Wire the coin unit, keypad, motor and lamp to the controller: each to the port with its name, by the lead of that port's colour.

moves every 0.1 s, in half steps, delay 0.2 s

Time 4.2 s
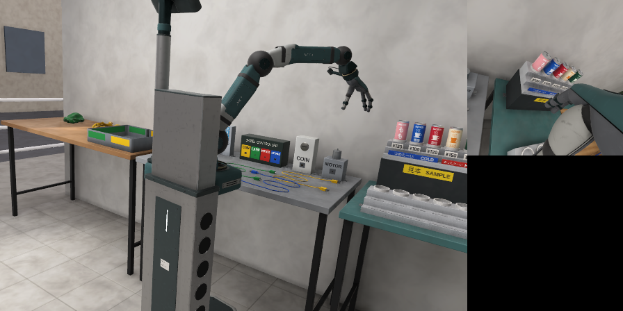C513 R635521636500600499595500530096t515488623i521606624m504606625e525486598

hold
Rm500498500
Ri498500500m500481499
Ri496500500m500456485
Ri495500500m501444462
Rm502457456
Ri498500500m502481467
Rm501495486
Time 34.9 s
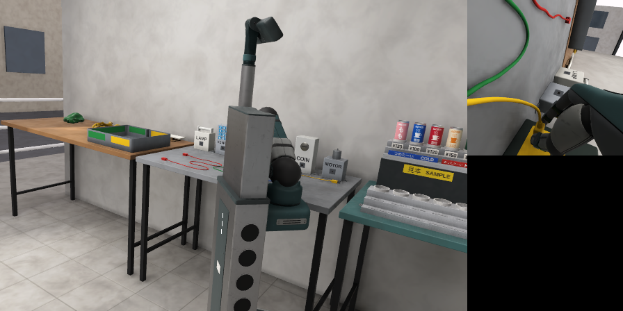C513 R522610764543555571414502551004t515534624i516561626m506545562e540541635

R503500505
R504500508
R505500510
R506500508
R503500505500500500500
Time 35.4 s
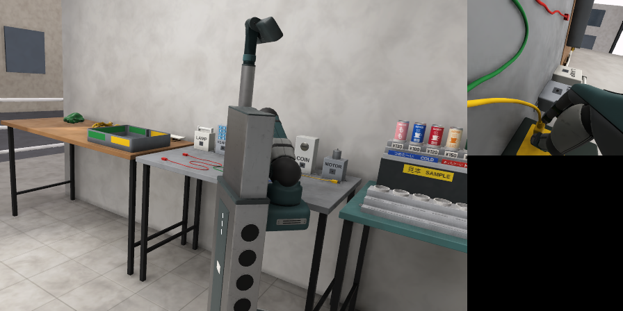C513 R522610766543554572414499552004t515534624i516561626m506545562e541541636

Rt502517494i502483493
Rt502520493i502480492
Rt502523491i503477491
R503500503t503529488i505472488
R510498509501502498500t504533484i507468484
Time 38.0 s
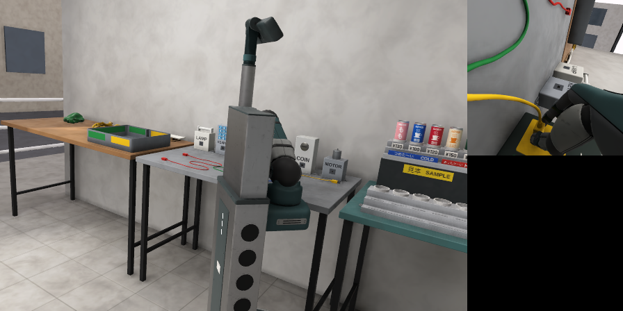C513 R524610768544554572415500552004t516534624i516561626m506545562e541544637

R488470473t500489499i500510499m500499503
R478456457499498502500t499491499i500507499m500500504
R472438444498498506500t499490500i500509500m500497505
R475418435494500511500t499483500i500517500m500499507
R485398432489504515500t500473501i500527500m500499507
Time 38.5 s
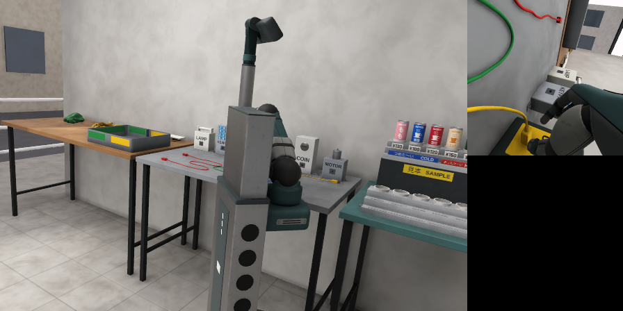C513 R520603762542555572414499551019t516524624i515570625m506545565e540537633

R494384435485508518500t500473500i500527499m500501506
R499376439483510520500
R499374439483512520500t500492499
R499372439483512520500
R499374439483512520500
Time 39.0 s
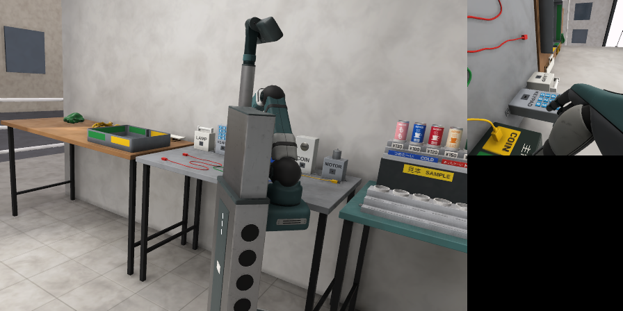C513 R517576745537567564418492556065t515493624i515602625m506544574e542517616

R499374439483512520500
R501374439483514520500
R500374441484514518500
R500376441484514518500
R499388445484512516500
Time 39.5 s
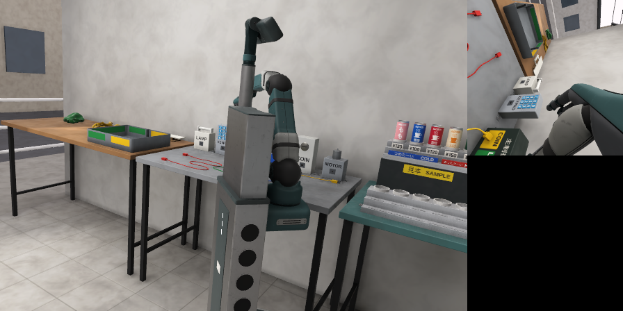C513 R517545729531581550427487567067t515491624i515603625m506544574e545505601

R501408454487510513500
R501442473491508508500
R500474487
hold
R500500500500500500500
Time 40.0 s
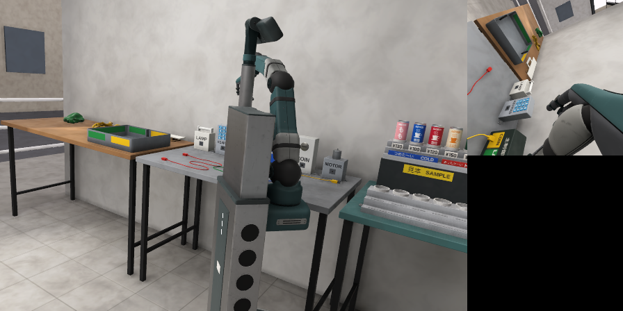C513 R516522717525589538434487574067t515491624i515603625m506544574e546503595

hold
B500500501
B499500505
B499500510
B498500517
B498500522
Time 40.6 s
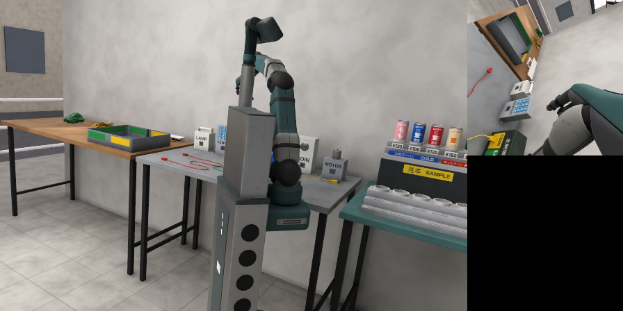C513 R515522717525589538434487574067t515491624i515603625m506544574e546503595

R500498500 B497500527
B497500532
R498500499 B496500537
B496500542
B496500547
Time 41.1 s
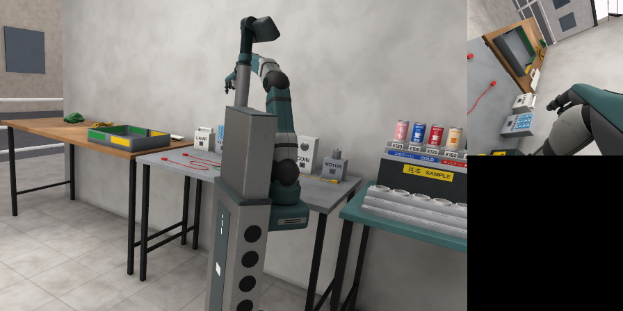C513 R500522714521589540428487568067t515491624i515603625m506544574e542503595

B495500551
B494500555
B494500560
R498498499 B494500566
B493500569
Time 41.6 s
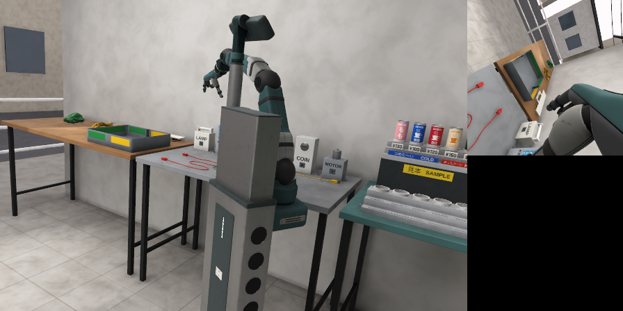C513 R471522703514589543417487554067t515491624i515603625m506544574e533503594

R498500499 B493500572
B493500576
B492500580
B491500582
B491500586
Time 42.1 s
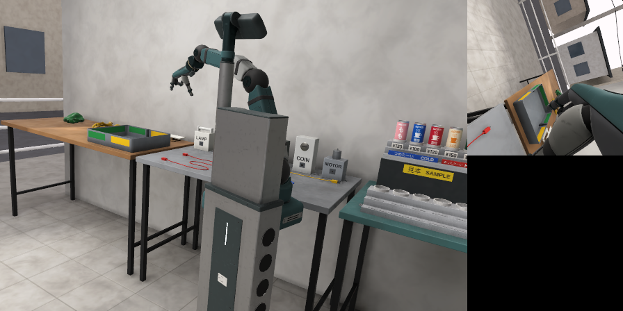C513 R435522681503589545406487532067t515491624i515603625m506544574e522503591

B491500589
B491500590
B491500592
B491500594
R501500497 B491500595
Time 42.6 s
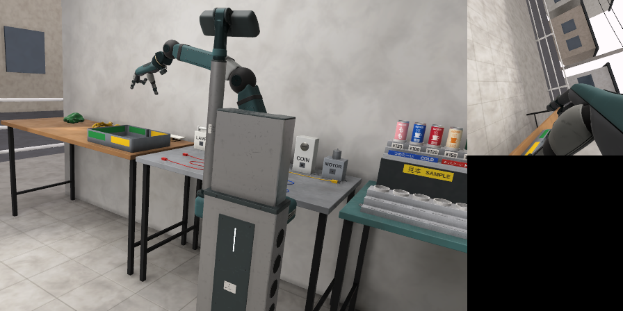C513 R399522643490589544401487503067t515491624i515603625m506544574e510503582

B491500595
B491500596
R500498500 B490500596
B490500597
B490500596
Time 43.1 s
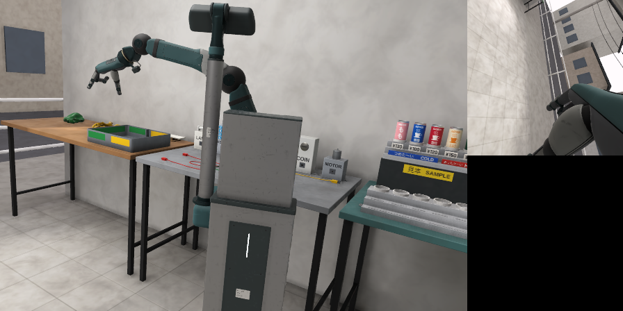C513 R376522591476589539405487471067t515491624i515603625m506544574e500503569

B491500596
B491500594
B491500593
B491500590
B491500589
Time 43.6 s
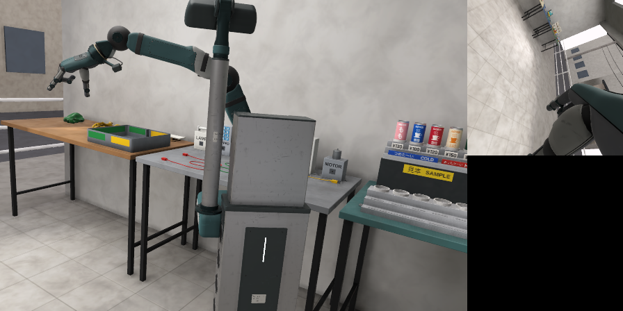C513 R370522535465589529419487442067t515491624i515603625m506544574e494503554

B491500587
B491500584
B492500581
B492500578
B493500574
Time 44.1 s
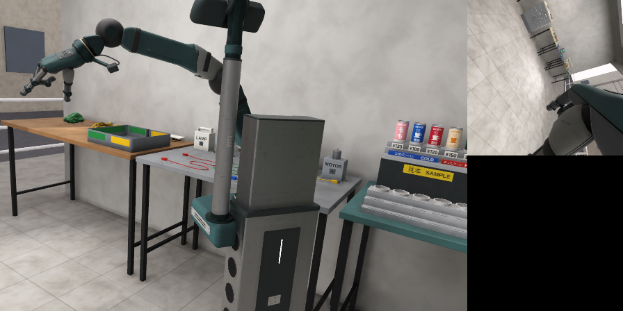C513 R380522484458589517440487421067t515491624i515603625m506544574e494503538

B493500570
B493501566
R500500503 B493501561
B494501557
B495501553
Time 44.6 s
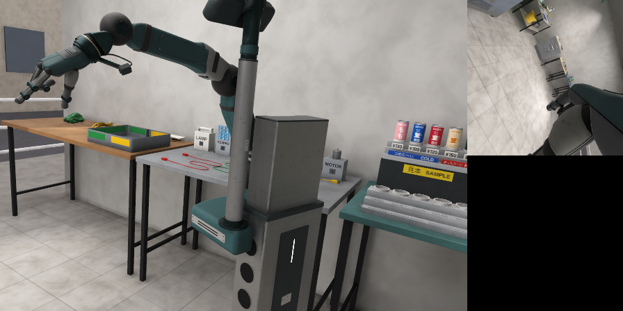C513 R400522446455589506461487409067t515491624i515603625m506544574e497503526

B495501548
B495501543
R500498500 B496501538
B496501532
B497501526
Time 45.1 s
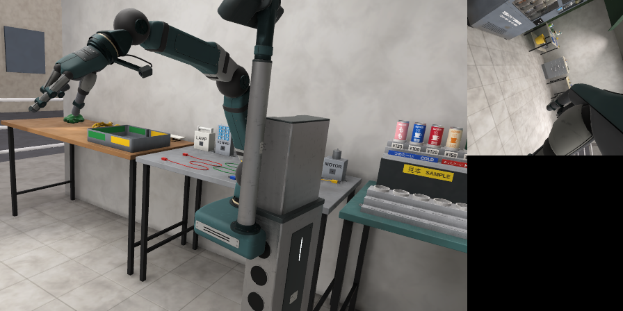C513 R419522423454589499477487404067t515491624i515603625m506544574e501503518

B497501521
R501500502 B498501516
R498500504 B498501510
hold
R500500500 B500501502
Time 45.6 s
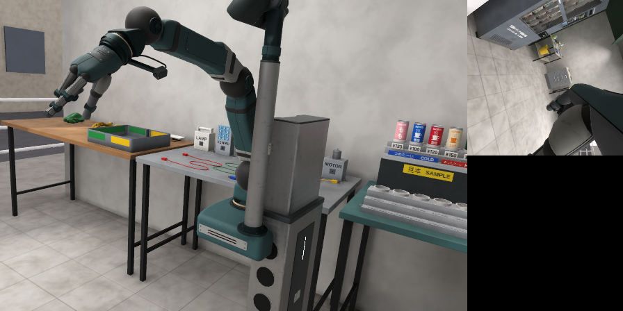C513 R429522413455589495485487402067t515491624i515603625m506544574e504503514

B500501503
B500501507
B500501512
B501501516
B501501520
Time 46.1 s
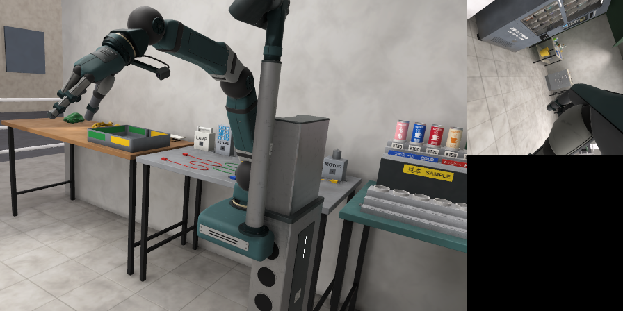C513 R432522411455589494487487402067t515491624i515603625m506544574e504503514

B501501523
B501501528
R502500499 B501501532
B501501535
B501501539
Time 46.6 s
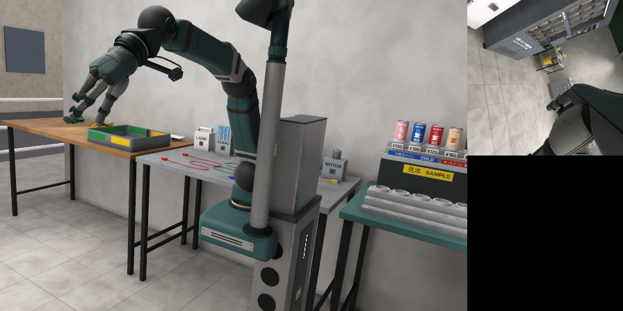C513 R442522403455589490495487401067t515491624i515603625m506544574e505503511

B501501543
B502501546
B502501550
B502501553
R502498499 B501501556
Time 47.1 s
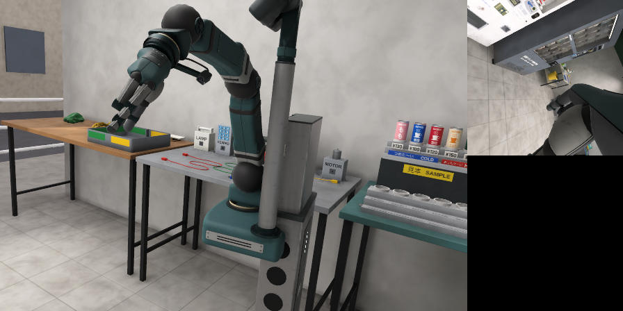C513 R462522391457589484510487401067t515491624i515603625m506544574e508503508

B502501559
B502501563
B502501565
B502501568
B502501571
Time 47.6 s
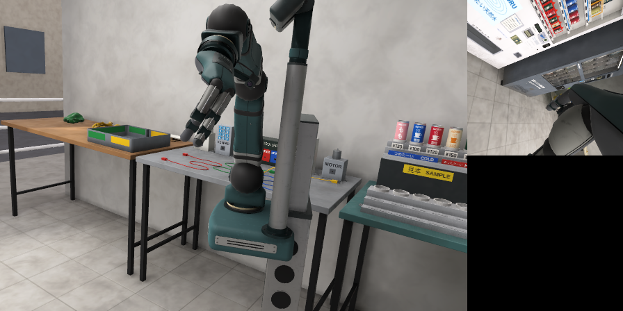C513 R493522379462589475531487406067t515491624i515603625m506544574e513503503

B502502573
B502502575
R502500500 B503502578
B503502580
B502502582
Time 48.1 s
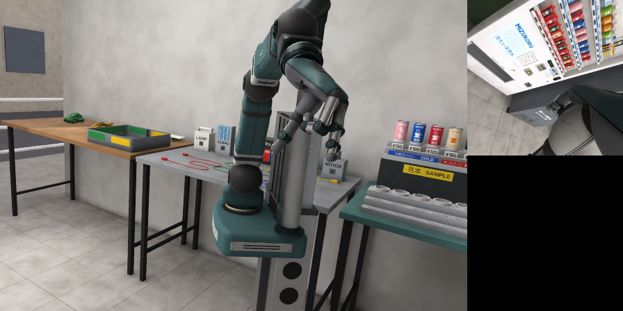C513 R533522373470589466554487417067t515491624i515603625m506544574e520503498

B502502583
R501500503 B502502586
B503502587
B503502588
B502502589
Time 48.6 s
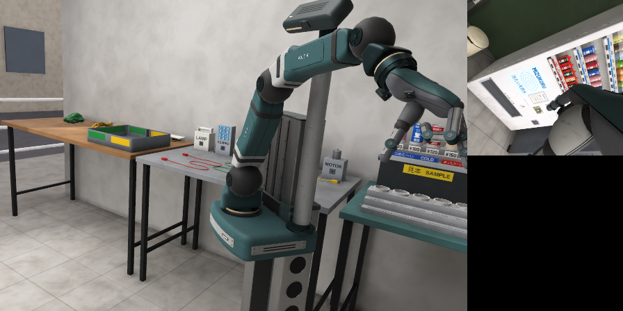C513 R579522380481589459576487437067t515491624i515603625m506544574e530503496

B502502589
B502502592
B502503593
B501503592
B501503592
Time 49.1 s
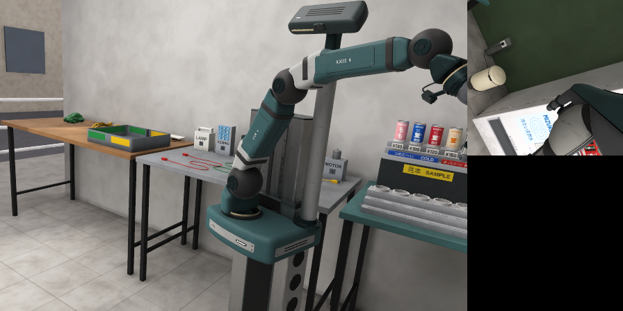C513 R624522403495589455593487465067t515491624i515603625m506544574e540503497

B501503593
B502503594
B502503594
B502503592
B502504591
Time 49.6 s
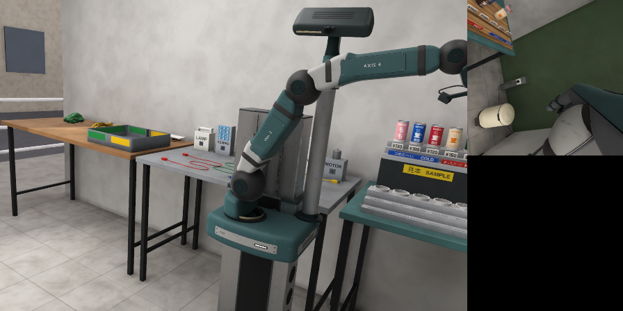C513 R661522440511589456599487497067t515491624i515603625m506544574e550503501

B502504591
B502504591
B502504589
B503504588
B503504586
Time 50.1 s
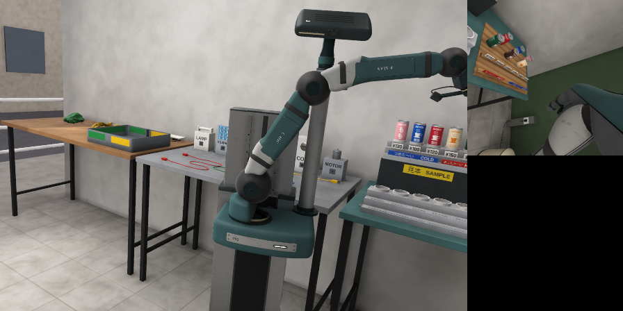C513 R682522486524589461595487529067t515491624i515603625m506544574e559503508

B503504584
B503504582
B503504582
B503504579
B503504577
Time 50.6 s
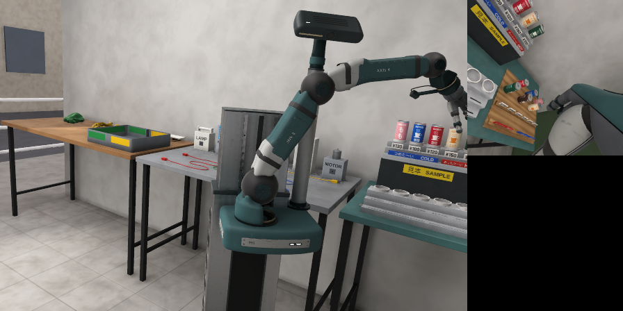C513 R688522529534589470583487554067t515491624i515603625m506544574e564503517

B503504574
B503504571
B503504569
B502504566
B502504563
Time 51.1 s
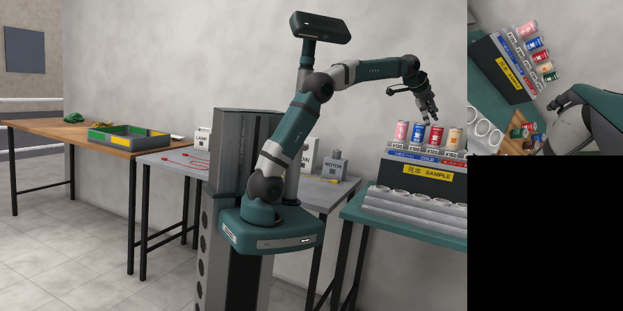C513 R682522575541589481563487576067t515491624i515603625m506544574e566503526

B501504560
B501504558
B500504554
R500500500 B500504552
B499504548
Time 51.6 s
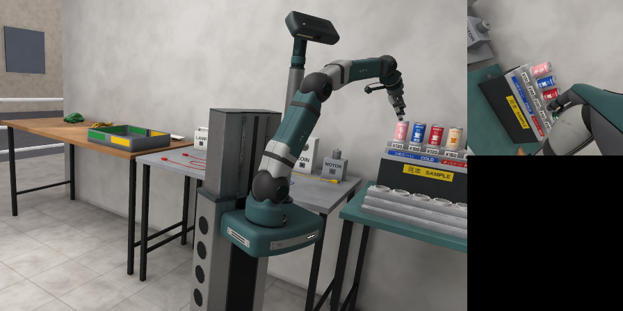C513 R668522605545589491545487588067t515491624i515603625m506544574e566503533

B499504545
B499504542
B499504539
B499505535
R499498498 B499505531
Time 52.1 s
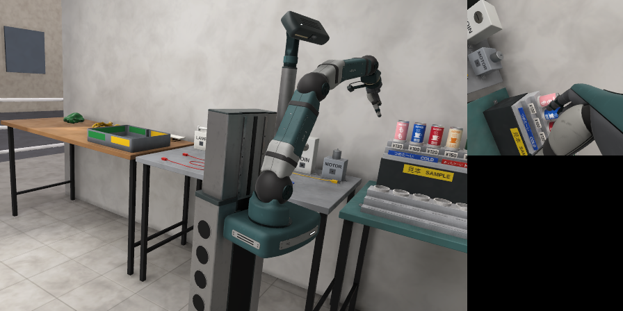C513 R654522626546589498530487594067t515491624i515603625m506544574e565503538

B499505526
R502500499 B499505522
R502500499 B500505519
B500505515
B499505509
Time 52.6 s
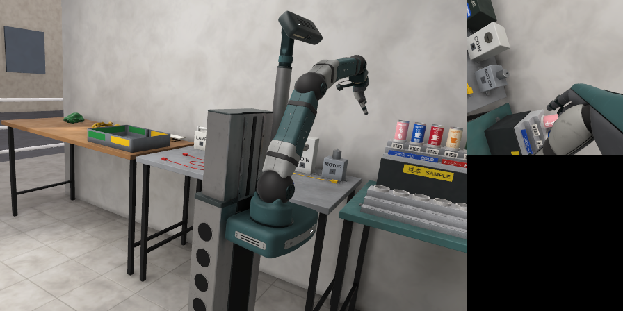C513 R645522637546589502522487597067t515491624i515603625m506544574e564503541

B499505505
hold
hold
hold
hold
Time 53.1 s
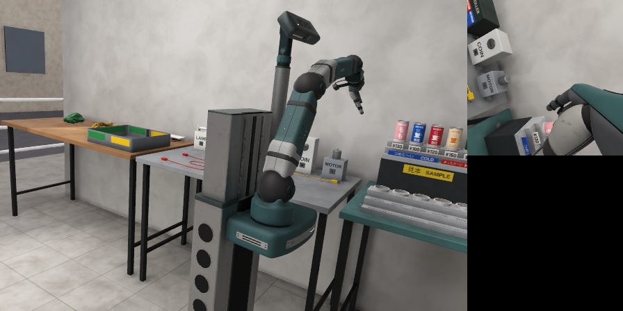C513 R641522640546589503519487597067t515491624i515603625m506544574e563503542

R505522518501502504500 B500500500
R511546538502506511500
R515580562502510518500
R515600576503512522500
R512614581503512522500
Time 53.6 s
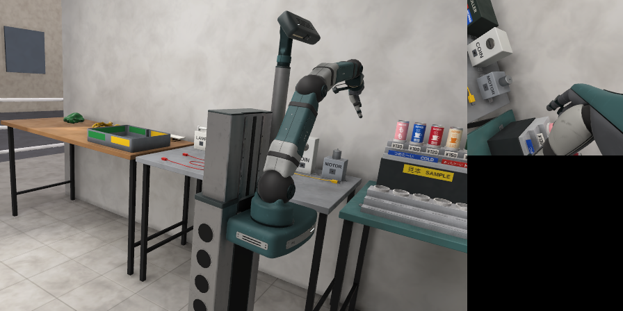C513 R642526644542590503521487597067t515491624i515603625m506544574e565505545

R510620580503514522500
R503622573503514522500
R501624569502514521500
R496624565502514521500
R493628561502514521500
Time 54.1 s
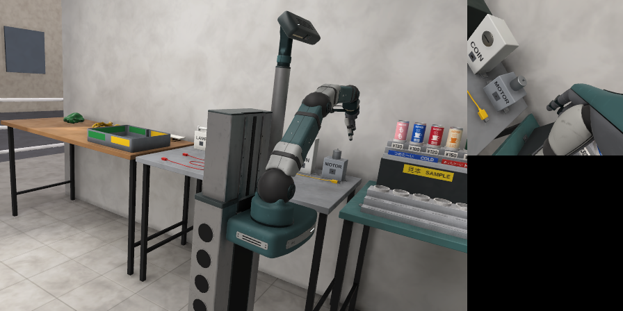C513 R644559665522598500536491593067t515491624i515603625m506544574e575518562

R489630556502516521500
R488628549501516519500
R487606538500512514500
R488576525501508509500
R493538512501504504500
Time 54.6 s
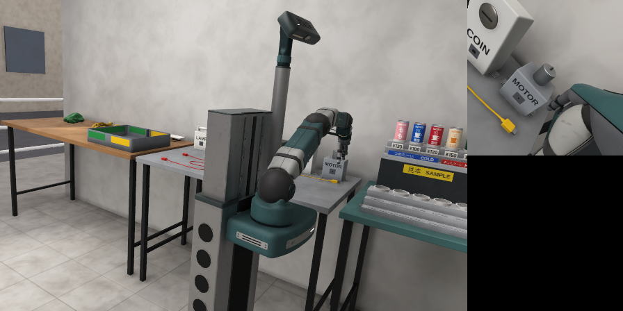C513 R642589678505600499548498588067t515491624i515603625m506544574e581537577

R498514504501502502500
hold
R499498498
hold
R497502499
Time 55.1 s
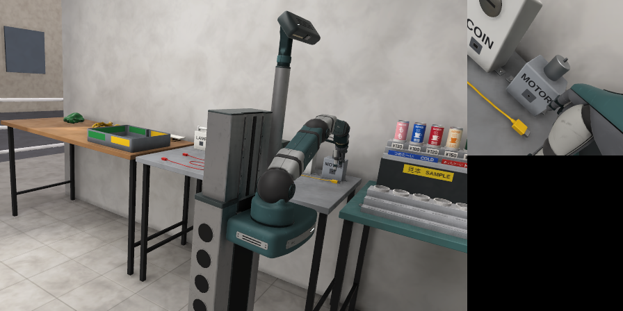C513 R641599682501600499551500586067t515491624i515603625m506544574e582543580

R492516498
R483536500501500502500
R477556501
R474566501502502503500
R479558502
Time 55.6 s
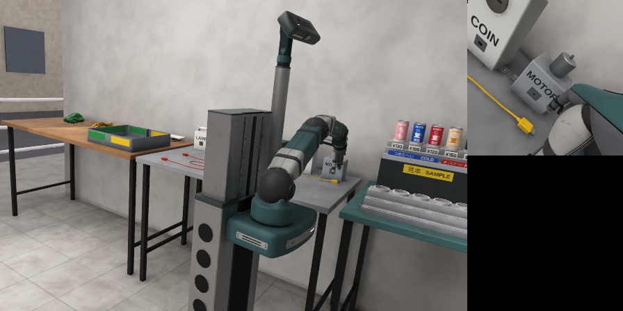C513 R638604682500600500551500586067t515491624i515603625m506544574e581542580

R489540502
R498530501
R500526500
R501520502
R501512502t500505500i500495500
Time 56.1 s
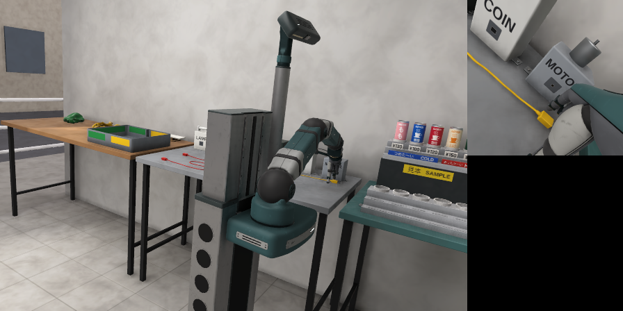C513 R635616682499600501552500585067t515491624i515603625m506544574e580543581

R498506497
R494502492t500510500i500490500
R493500490t500504501i500495501
R493498490t500514501i500485501m500500497
R495500489t500509500i500495500m500500501
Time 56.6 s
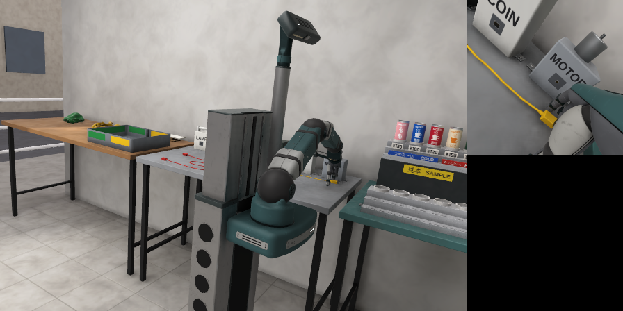C513 R634619681499600501552500585055t515499625i515594625m506544574e580543581

R494500487i500491499m500500501
R495498489t500505499i500492499
R493498490t500508500i500489500
R493500490t500509499i500489500
R493500490t500510500i500495500
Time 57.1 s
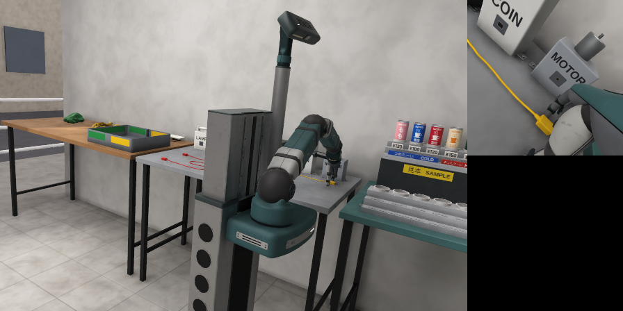C513 R633619679499600501552500585038t515510625i515583625m506544574e579539579

Rt500504500i500498500
Rt500507499i501490498m500500498
R501494502t500502500i500498500m499500500
R502484503t501509498i501491498m500500499
R502470503t501520495i502483495m500500497
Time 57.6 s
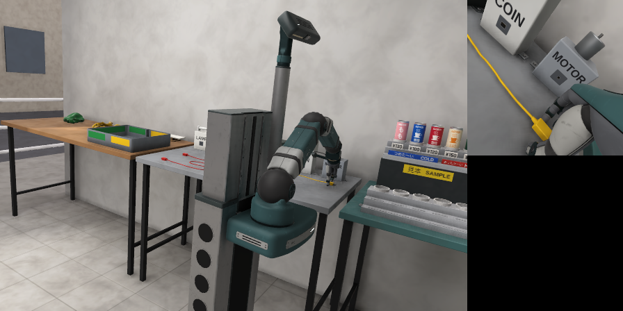C513 R632619677499600501552500585020t515522624i516569625m506544574e579537578

R502458503t499499501i499503501m500500501
R500446500i499508502
R498438497m500500502
R497444495t500495500
R498456497
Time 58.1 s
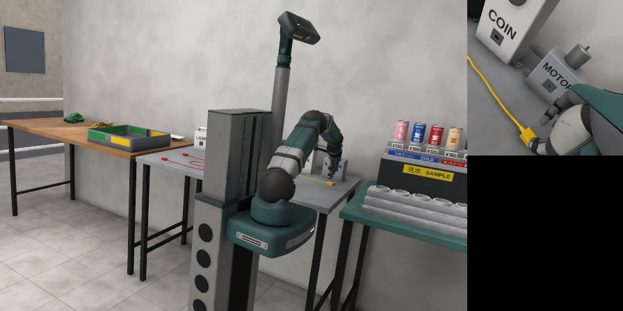C513 R633609678499600501552500585016t515525625i516569625m506544574e578535577

R499476498
R499490498
hold
hold
R503520501503508505500
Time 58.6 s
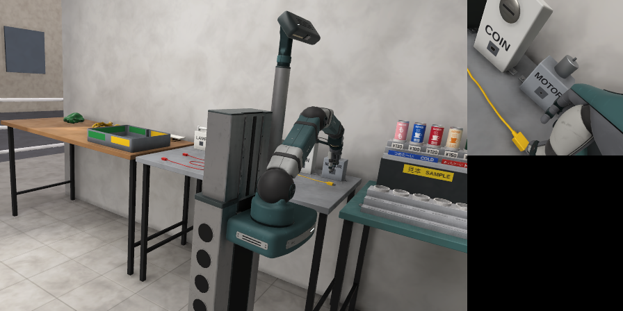C513 R632601677499600501552500585019t515523624i515571625m506544574e577532575

R504542502507516510500
R504562502509522513500
R503568501510524515500
R501556502508518512500
R498542501
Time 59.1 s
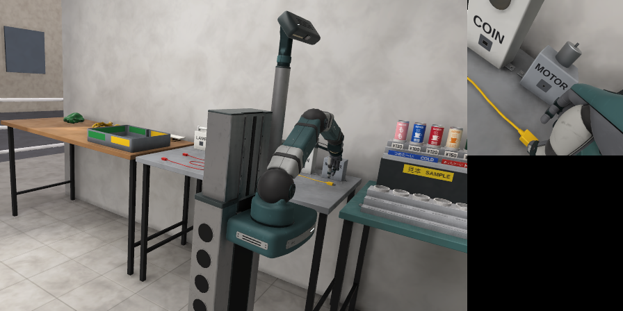C513 R632610678492600506562500579020t515523624i515571625m506544574e578534576

R498526501
R500516500502500499500
R500510500
hold
hold
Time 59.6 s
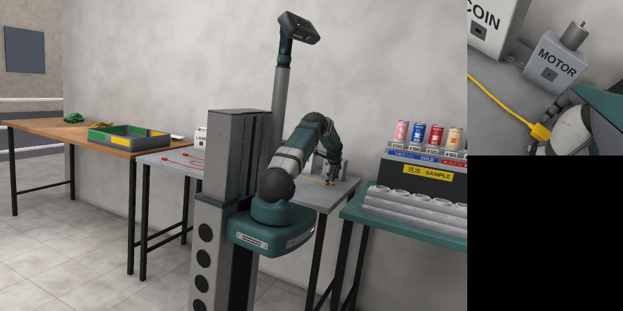C513 R632619678489599509566500575020t515523624i515571625m506544574e579537578

Rt500504500i499496500
hold
Ri500496500
Rt500504500i500495500
Ri500495500
Rt500503500i500495500
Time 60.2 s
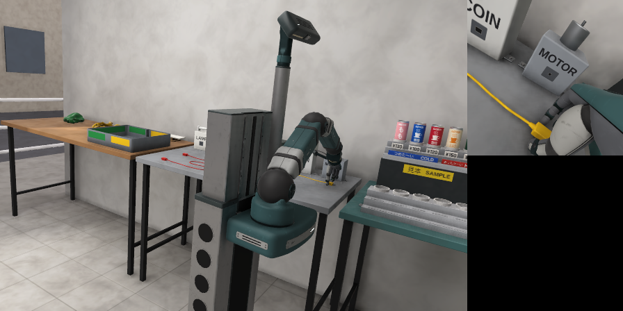C513 R632619678489599510566500575015t515526624i515568625m506544574e579537578

Rt500503500i501495500
Rt500503500i501494500
Rt500504500i501494500
Ri501494500
Rt500505499i501493498
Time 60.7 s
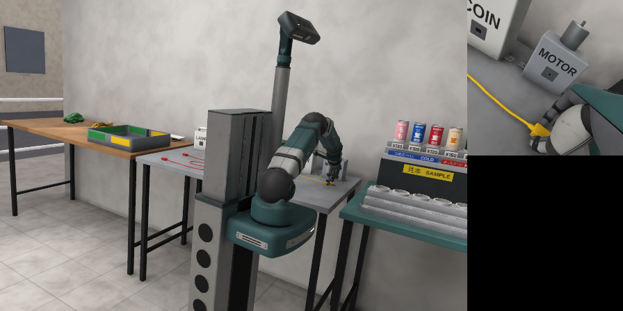C513 R632619678489599510566500575008t515530624i516562626m506544574e579537578

Rt501515495i502483493m500500497
Rt503525490i505475488
Rt503528489i505474487m500500497
R500500500t503529489i505474488m500500497
Rt503528489m500500497
